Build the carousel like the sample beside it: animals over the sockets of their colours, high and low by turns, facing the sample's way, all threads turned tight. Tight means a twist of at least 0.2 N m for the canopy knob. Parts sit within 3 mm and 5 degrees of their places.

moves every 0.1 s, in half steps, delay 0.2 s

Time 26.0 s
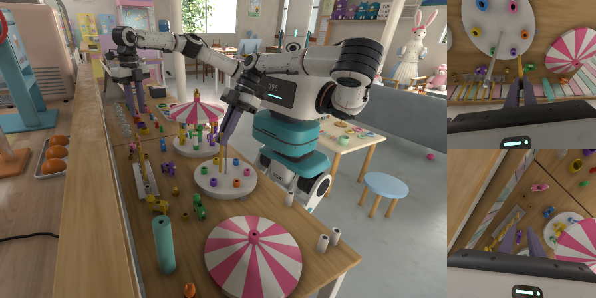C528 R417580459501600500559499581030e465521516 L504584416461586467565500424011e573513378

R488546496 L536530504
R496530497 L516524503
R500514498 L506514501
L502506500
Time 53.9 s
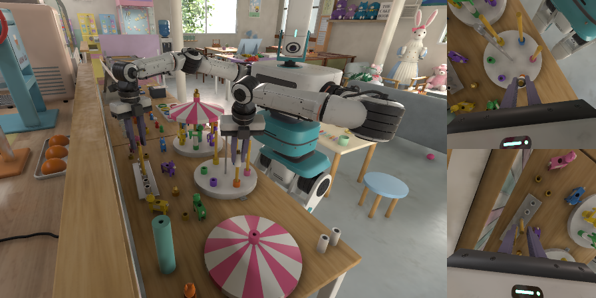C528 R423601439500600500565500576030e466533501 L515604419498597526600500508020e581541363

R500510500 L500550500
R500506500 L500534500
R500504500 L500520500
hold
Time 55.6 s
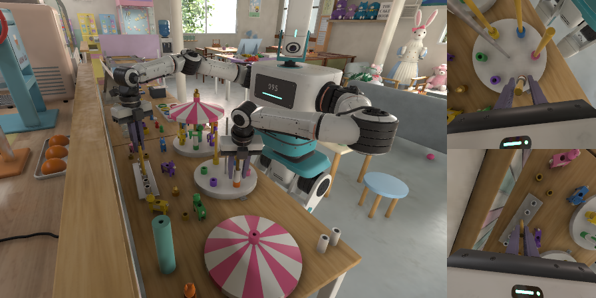C528 R423604439500600500565500576011e465533502 L515618419498597526600500508036e580547362

R500480498 L500458500
R500468500e509482493 L500432500
R500456500 L500408500e503454507
R502444500 L500390500e503448509
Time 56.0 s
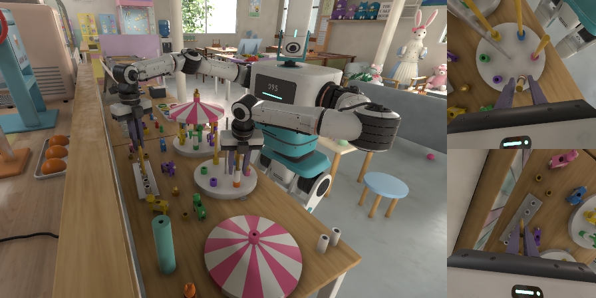C528 R423600439500600500565500576011e466531501 L515609419498597526600500508036e581543363

R508440499 L500388500500502500511e498450512
R516444501 L497396495500504500500e493454515
R522452500 L488412490498506500500
R531458499 L475430480498508500500
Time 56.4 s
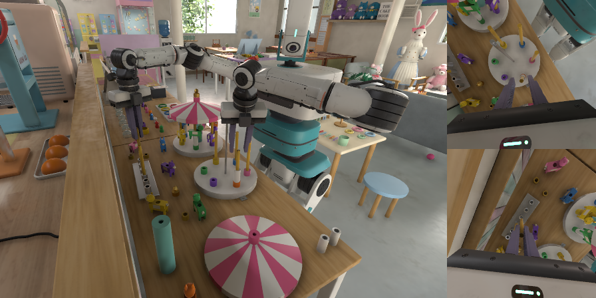C528 R425588439500600500565500576011e468526500 L515585418498597526600501507048e581532365

R543466499 L463450469496512499500
R553472499 L450466459494518499500
R563480498 L438482449492522499500
R571488500 L425498437490526500500
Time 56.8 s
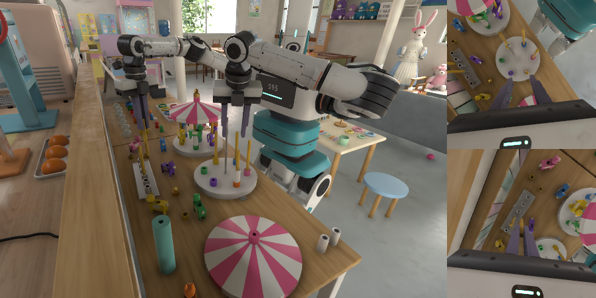C528 R434580439499600500565500576011e470519505 L507573412500597523600500498047e574527369

R577494499 L420514432489530502500
R581500499 L420528434489530504500
R582506497 L425546437487530504500e440512541
R582510497 L433562442487530504500
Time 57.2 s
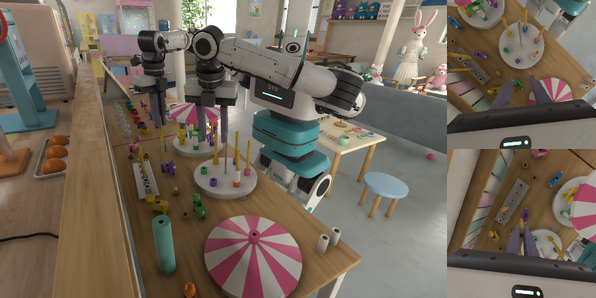C528 R450578439499600500565500576011e471513511 L490575398504598517597500477047e559529378

R582514497e511480508 L441578452489530506500
R580516497e513480504 L452592460489530506500
R575520498 L463600465488530508500
R571526500 L470606475488532508500
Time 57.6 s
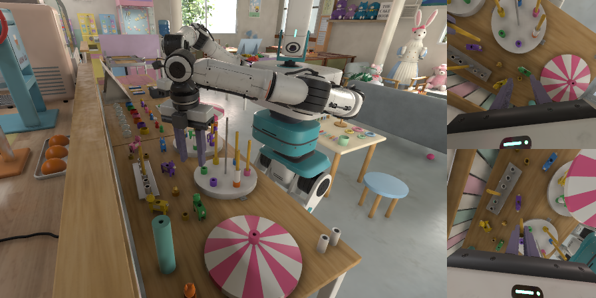C528 R468581438499600500565500576011e473508513 L478590388505600508589500455047e549535384

R559528500 L479608480491528507500
R545530499 L486608487493522505500
R529528499 L491594492495514505500
R516526499 L494572497497508504500
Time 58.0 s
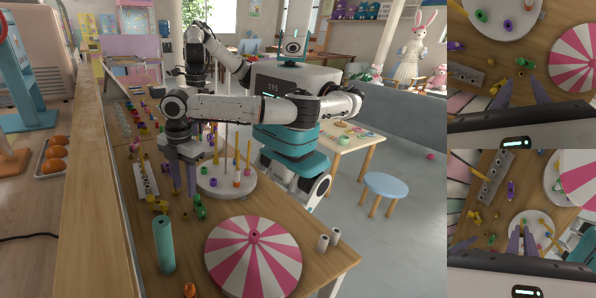C528 R481587438500600500565500576011e474507512 L473613384502600502578500438047e548546383

R508520499 L498548498
R502512500 L498530500
R500506500 L498516500
R500504500
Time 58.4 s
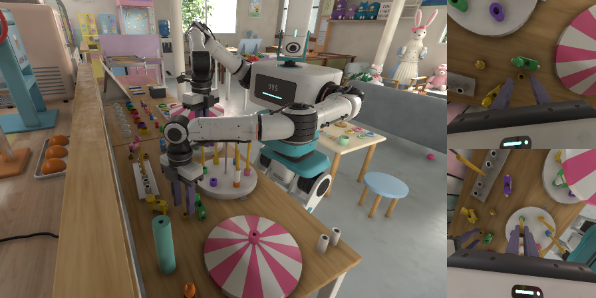C528 R483591438500600500565500576011e474509511 L473625383500600500576500435047e548552383

hold
hold
hold
hold
R502508500 L502504500
